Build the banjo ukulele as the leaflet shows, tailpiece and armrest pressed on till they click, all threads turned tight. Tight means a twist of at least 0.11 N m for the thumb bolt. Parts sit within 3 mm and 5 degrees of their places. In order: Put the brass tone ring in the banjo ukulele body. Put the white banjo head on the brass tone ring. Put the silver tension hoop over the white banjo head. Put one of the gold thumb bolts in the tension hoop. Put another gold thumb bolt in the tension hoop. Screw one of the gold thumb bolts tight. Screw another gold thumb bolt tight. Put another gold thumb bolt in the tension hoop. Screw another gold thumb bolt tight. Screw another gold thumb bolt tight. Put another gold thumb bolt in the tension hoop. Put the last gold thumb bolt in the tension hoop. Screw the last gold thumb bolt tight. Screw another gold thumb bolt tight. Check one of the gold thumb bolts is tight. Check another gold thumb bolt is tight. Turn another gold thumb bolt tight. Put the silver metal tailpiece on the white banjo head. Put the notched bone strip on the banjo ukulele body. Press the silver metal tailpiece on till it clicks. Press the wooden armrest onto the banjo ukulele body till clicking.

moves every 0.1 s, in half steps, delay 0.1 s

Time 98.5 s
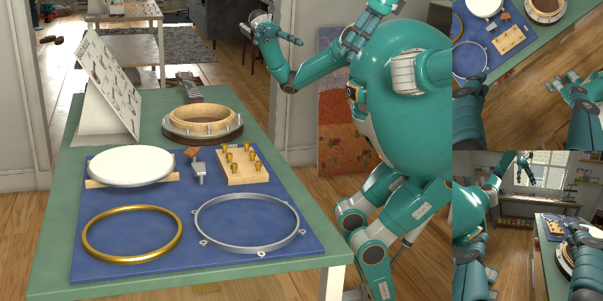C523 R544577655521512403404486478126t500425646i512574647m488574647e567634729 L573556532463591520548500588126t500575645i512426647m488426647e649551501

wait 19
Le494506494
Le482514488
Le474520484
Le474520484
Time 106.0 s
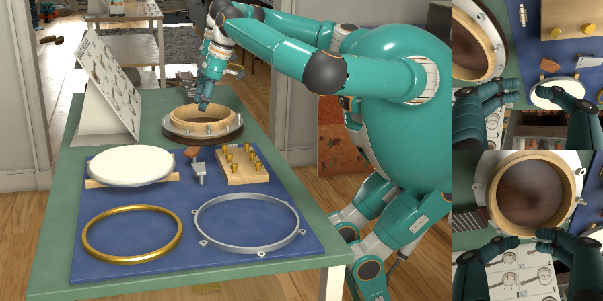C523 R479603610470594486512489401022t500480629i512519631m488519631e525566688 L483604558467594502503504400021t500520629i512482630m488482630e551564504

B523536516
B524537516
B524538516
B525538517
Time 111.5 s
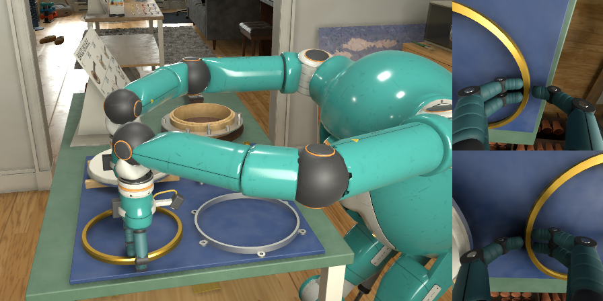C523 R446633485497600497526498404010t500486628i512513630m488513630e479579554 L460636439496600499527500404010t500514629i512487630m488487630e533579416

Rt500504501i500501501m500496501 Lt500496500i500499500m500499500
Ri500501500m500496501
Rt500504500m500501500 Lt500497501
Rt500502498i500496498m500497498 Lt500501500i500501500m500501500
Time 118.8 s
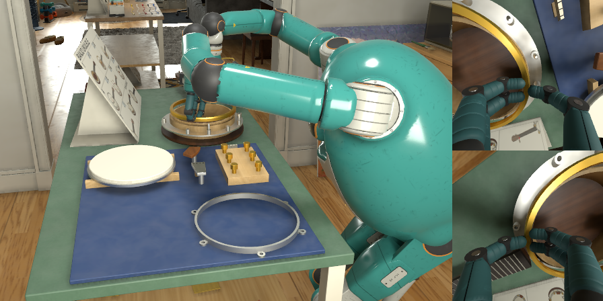C523 R489619631496600499475498403003t500490629i512510631m488510631e546568681 L477622585496600499475498403003t500509629i512488630m488489630e493570512

R496508500 L498508500
R500510500 L500508500
R500508500 L500508500
R500508500 L500508500i500508497m500507497
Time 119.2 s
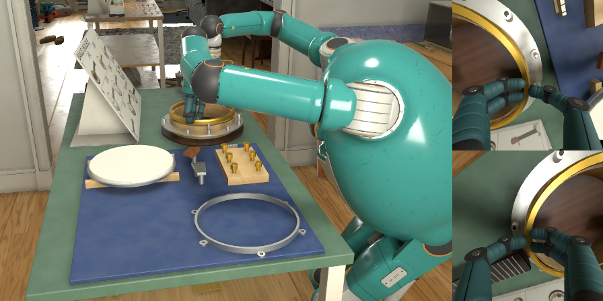C523 R488621631496600498475497403003t500490629i512510631m488510631e546569682 L477624585496600499475498403003t500509629i512488630m488489630e493571512

R500506500 L500506500
hold
hold
R502500500
L502502500
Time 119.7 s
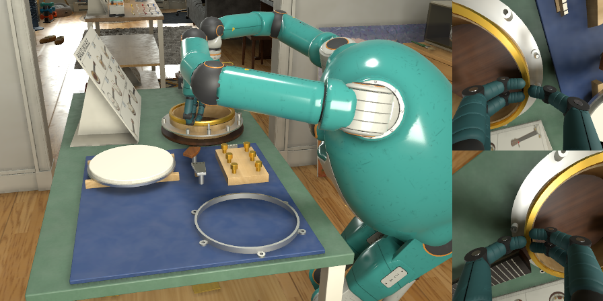C523 R489622631496600498475497403003t500490629i512510630m488510631e546570682 L477624585496600499475498403003t500509629i512489630m488489630e493571512

R500502500 L502504500
R500506500 L500508500
R500506500 L500510498
L500508498500502500500
Rt500510492i500494497 L500508498t500489491i500506499
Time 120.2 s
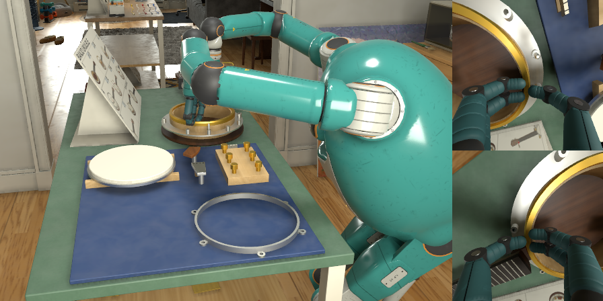C523 R489622631496600498475497403003t500489629i512510630m488510630e546570682 L477624585496600500475499403003t500509629i512489629m488489630e493572512

R500500500 L500500500500500500500
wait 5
Rt500506496i500497499m500496498 L500502498t500494495i500504499m500504498
Rt500501500i500499500m500499500 Lt500499500i500501500m500501500
Rt500498500i500501500m500501500 Lt500501500i500499500m500499500
Rt500497500i500503500m500503500 Lt500503500i500497500m500497500
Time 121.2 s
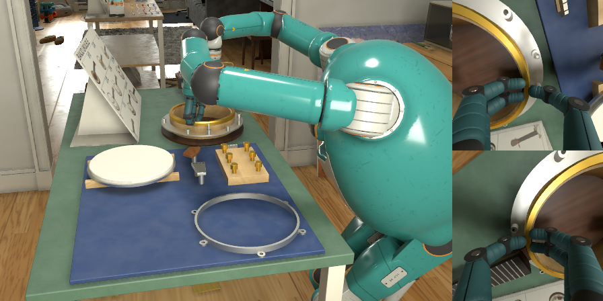C523 R489622631496600498475497403004t500489629i512510630m488510631e546570682 L477624585497600500475499403003t500510629i512489630m488489630e493572512

Rt500496500i500504500m500504500 Lt500504500i500496500m500496500
Rt500495500i500505500m500505500 Lt500506500i500495501m500495500
Ri500505501m500505500 Lt500505500i500494501m500495500
Ri500505501 Lm500495501
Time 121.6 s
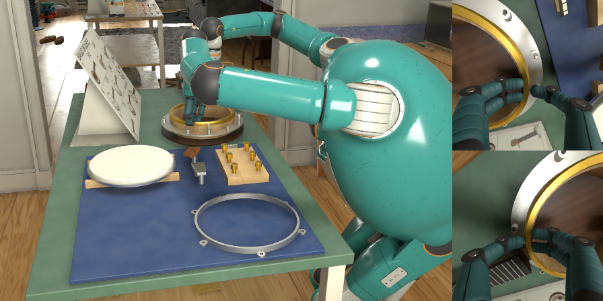C523 R489622631496600498475497403011t500485630i512513630m488513631e546570682 L477624585496600500475499403010t500513630i512486629m488486630e493572512

Ri500502501m500501500 Li500495502m500497501
Li500495502m500501500
R500496500t500499500 L500496500t500501500i500500501
R500486500 L500484500i500502500
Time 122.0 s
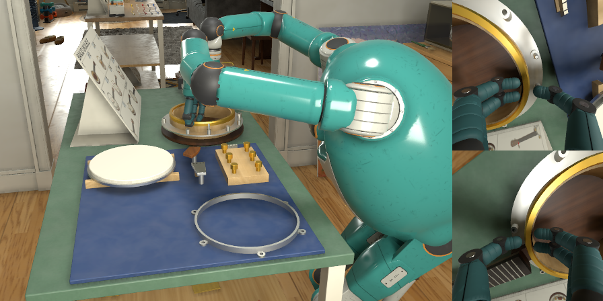C523 R489622631496600498475497403017t500483629i512517631m488516631e546570682 L477625585496600500475499403018t500517629i512481631m488482631e493572512

R498468496t500492500i500506500m500507500 L498466496t500509500i500495500m500493500
R494446490t500484502i500515500m500516500 L496446490502500498500t500517502i500486501m500484502
R484444472498498498500t500482507i500522511m500523511 L486442468504498498500t500519507i500478512m500476512
R466464442494496498500t500482512i500520513m500520513 L470462434508494498500t500518512i500484511m500484511
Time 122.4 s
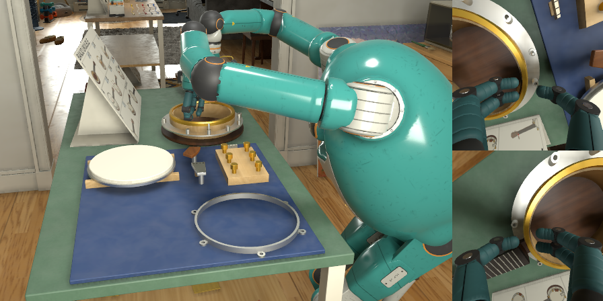C523 R488615630496600498475497403029t500476630i512522631m488522631e545568681 L476618584497600500475500403030t500524630i512477631m488477631e493568511

R452484418490494500500t500488511 L458484410512492498500t500512511m500491508
R448492410490494500500 L452494402514492498500i500496504m500496504
R450496410488494500500 L454494402514492498500
R450496410488492500500 L456496402512492496500
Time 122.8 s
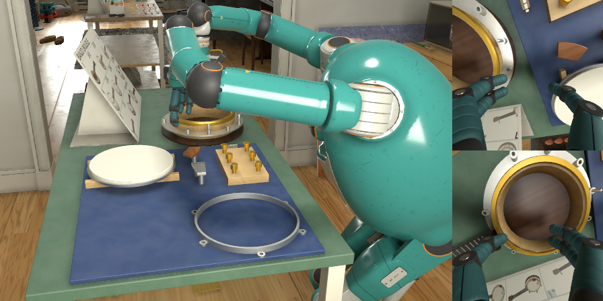C523 R478610612497600491479490403067t500458643i512542644m488542644e527569668 L467612564498600510481509402067t500543643i512459643m488459643e492568486

R450498412488492502500 L454496404512494496500
R448498412490494502500t500500499 L454496404514494498500
R448498410490494502500t500499500 L454496402514492498500
R450498410488492502500e458500430 L454496402512492496500
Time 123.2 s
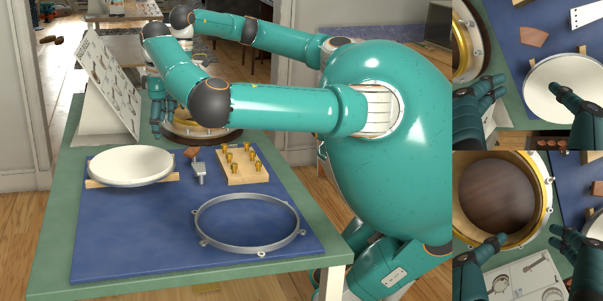C523 R468609595497599483484483403067t500458643i512542644m488542644e518571657 L458611545499598518485518403068t500543643i512458644m488458644e494571472

R450498412488492502500 L454498404512492496500
R450496412488494502500 L456496404512492496500
R450496412488494502500 L456498406512492496500
R450498410488494502500 L458504410512492496500
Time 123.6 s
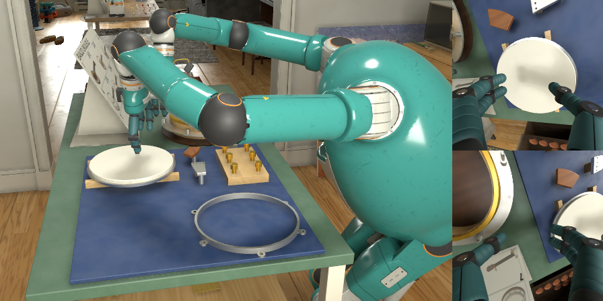C523 R456608575498597475489475404068t500457643i512542644m488542644e509571640 L448610524500596528492528404068t500543643i512458644m488458644e500573458

R452502414490494502500 L466514428510494496500
R454506418490494504500 L480530460
R464516436492496504500 L492534488
R480530466496498502500 L498518498
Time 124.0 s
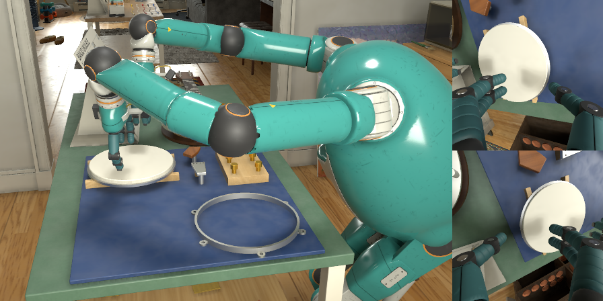C523 R445608556498594467494467406068t500457643i512542644m488542644e504571619 L441613509502594535497535406068t500543643i512458644m488458644e502576452

R492532490
R498518500
L500500502
hold
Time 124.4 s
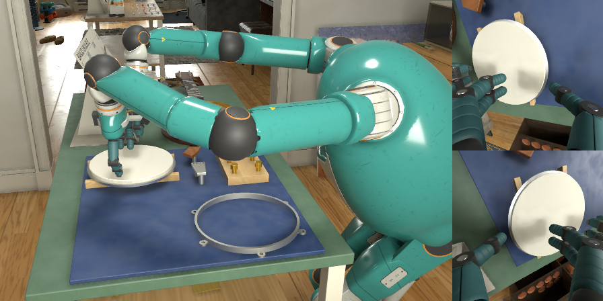C523 R443613551498594465495465406068t500457643i512542644m488542644e503574614 L441616509502594534497534406068t500543643i512458644m488458644e503577452

hold
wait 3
R500524500 L500524500
R498548498498500500500 L500548500
R498556498 L500558500
